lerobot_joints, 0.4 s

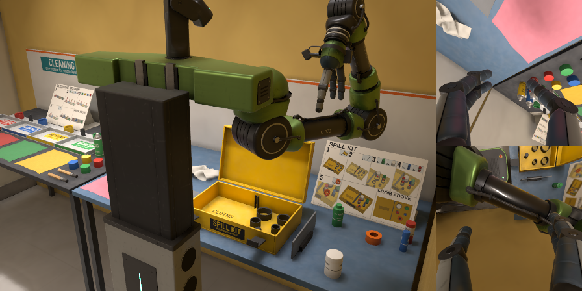R joints 29 79 128 20 115 -14, 234 -342 1461, 0 0 -100, 100 0 0, 126, tips 0 -75 146, 12 74 147, -12 74 147. L joints 51 39 93 -25 -104 -103, 481 723 1113, 43 10 -89, -61 76 -21, 59, tips 0 39 146, 12 -37 147, -12 -37 147. Torso joints 653. Base. Camera -759 -637 1736, 78 51 -38, 54 -84 -1
{"right_j1.pos": 28.8, "right_j2.pos": 79.3, "right_j3.pos": 128.0, "right_j4.pos": 20.0, "right_j5.pos": 114.9, "right_j6.pos": -14.1, "right_grip.pos": 100, "right_thumb_x.pos": 0.0, "right_thumb_y.pos": -74.8, "right_thumb_z.pos": 145.6, "right_index_x.pos": 11.5, "right_index_y.pos": 73.6, "right_index_z.pos": 146.7, "right_middle_x.pos": -11.5, "right_middle_y.pos": 73.6, "right_middle_z.pos": 146.7, "left_j1.pos": 51.0, "left_j2.pos": 39.1, "left_j3.pos": 92.8, "left_j4.pos": -24.7, "left_j5.pos": -104.1, "left_j6.pos": -103.4, "left_grip.pos": 46, "left_thumb_x.pos": 0.0, "left_thumb_y.pos": 38.5, "left_thumb_z.pos": 145.9, "left_index_x.pos": 11.5, "left_index_y.pos": -37.2, "left_index_z.pos": 146.9, "left_middle_x.pos": -11.5, "left_middle_y.pos": -37.2, "left_middle_z.pos": 146.9, "t1.pos": 653.1, "forward.pos": 0.0, "left.pos": 0.0, "turn_left.pos": 0.0}

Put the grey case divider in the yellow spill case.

{"right_j1.pos": 28.8, "right_j2.pos": 79.3, "right_j3.pos": 128.0, "right_j4.pos": 20.0, "right_j5.pos": 114.9, "right_j6.pos": -14.1, "right_grip.pos": 100, "right_thumb_x.pos": 0.0, "right_thumb_y.pos": -74.8, "right_thumb_z.pos": 145.6, "right_index_x.pos": 11.5, "right_index_y.pos": 73.6, "right_index_z.pos": 146.8, "right_middle_x.pos": -11.5, "right_middle_y.pos": 73.6, "right_middle_z.pos": 146.8, "left_j1.pos": 48.3, "left_j2.pos": 36.5, "left_j3.pos": 95.3, "left_j4.pos": -19.2, "left_j5.pos": -104.2, "left_j6.pos": -79.0, "left_grip.pos": 30, "left_thumb_x.pos": 0.0, "left_thumb_y.pos": 22.3, "left_thumb_z.pos": 142.1, "left_index_x.pos": 11.5, "left_index_y.pos": -24.1, "left_index_z.pos": 144.6, "left_middle_x.pos": -11.5, "left_middle_y.pos": -24.1, "left_middle_z.pos": 144.6, "t1.pos": 653.1, "forward.pos": -0.1, "left.pos": -0.1, "turn_left.pos": 0.0}
